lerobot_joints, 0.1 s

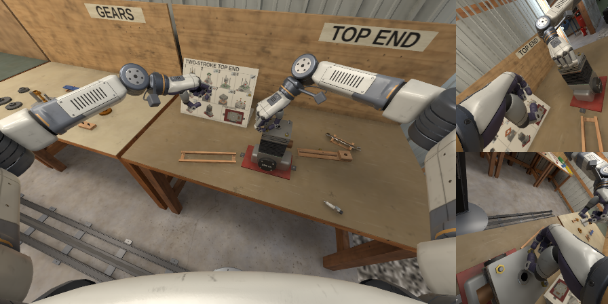R joints 93 36 -98 75 130 -75 -78, 572 -139 217, 0 0 -100, -33 94 0, 2, tips 18 34 105, 19 58 108, 6 44 71, -10 40 63, -21 39 56. L joints 81 46 -79 89 121 -34 -41, 639 84 292, 22 -45 -87, -39 77 -50, 10, tips 18 -29 106, 18 -65 108, 6 -44 74, -10 -40 66, -21 -39 59. Torso joints 766. Base. Head 0 50. Camera 127 0 633, 64 0 -77, 0 -100 0
{"right_j1.pos": 93.3, "right_j2.pos": 36.4, "right_j3.pos": -98.2, "right_j4.pos": 74.5, "right_j5.pos": 130.2, "right_j6.pos": -74.6, "right_j7.pos": -78.1, "right_grip.pos": 2, "right_thumb_x.pos": 17.9, "right_thumb_y.pos": 33.9, "right_thumb_z.pos": 105.5, "right_index_x.pos": 18.6, "right_index_y.pos": 57.8, "right_index_z.pos": 107.6, "right_middle_x.pos": 6.4, "right_middle_y.pos": 43.6, "right_middle_z.pos": 70.8, "right_ring_x.pos": -9.7, "right_ring_y.pos": 39.9, "right_ring_z.pos": 63.3, "right_little_x.pos": -21.0, "right_little_y.pos": 39.3, "right_little_z.pos": 56.5, "left_j1.pos": 80.7, "left_j2.pos": 46.2, "left_j3.pos": -79.4, "left_j4.pos": 88.8, "left_j5.pos": 120.7, "left_j6.pos": -34.0, "left_j7.pos": -41.0, "left_grip.pos": 11, "left_thumb_x.pos": 17.5, "left_thumb_y.pos": -28.9, "left_thumb_z.pos": 106.3, "left_index_x.pos": 17.7, "left_index_y.pos": -64.7, "left_index_z.pos": 107.8, "left_middle_x.pos": 6.5, "left_middle_y.pos": -43.8, "left_middle_z.pos": 74.0, "left_ring_x.pos": -10.2, "left_ring_y.pos": -40.4, "left_ring_z.pos": 65.9, "left_little_x.pos": -21.2, "left_little_y.pos": -38.8, "left_little_z.pos": 59.3, "t1.pos": 766.5, "forward.pos": 0.0, "left.pos": 0.0, "turn_left.pos": 0.0, "pan.pos": 0.0, "tilt.pos": 50.4}

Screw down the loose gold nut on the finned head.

{"right_j1.pos": 96.0, "right_j2.pos": 42.9, "right_j3.pos": -101.2, "right_j4.pos": 85.6, "right_j5.pos": 124.6, "right_j6.pos": -59.2, "right_j7.pos": -55.6, "right_grip.pos": 1, "right_thumb_x.pos": 18.7, "right_thumb_y.pos": 40.6, "right_thumb_z.pos": 102.4, "right_index_x.pos": 20.4, "right_index_y.pos": 49.8, "right_index_z.pos": 103.5, "right_middle_x.pos": 6.4, "right_middle_y.pos": 43.6, "right_middle_z.pos": 68.6, "right_ring_x.pos": -9.8, "right_ring_y.pos": 40.2, "right_ring_z.pos": 61.0, "right_little_x.pos": -20.5, "right_little_y.pos": 39.8, "right_little_z.pos": 54.5, "left_j1.pos": 81.0, "left_j2.pos": 46.3, "left_j3.pos": -79.5, "left_j4.pos": 89.0, "left_j5.pos": 120.6, "left_j6.pos": -34.0, "left_j7.pos": -40.6, "left_grip.pos": 11, "left_thumb_x.pos": 17.9, "left_thumb_y.pos": -28.5, "left_thumb_z.pos": 106.0, "left_index_x.pos": 17.7, "left_index_y.pos": -64.7, "left_index_z.pos": 107.9, "left_middle_x.pos": 5.7, "left_middle_y.pos": -43.8, "left_middle_z.pos": 73.7, "left_ring_x.pos": -10.3, "left_ring_y.pos": -40.4, "left_ring_z.pos": 65.9, "left_little_x.pos": -20.7, "left_little_y.pos": -38.8, "left_little_z.pos": 59.1, "t1.pos": 765.1, "forward.pos": 0.0, "left.pos": 0.0, "turn_left.pos": 0.0, "pan.pos": -0.1, "tilt.pos": 50.4}
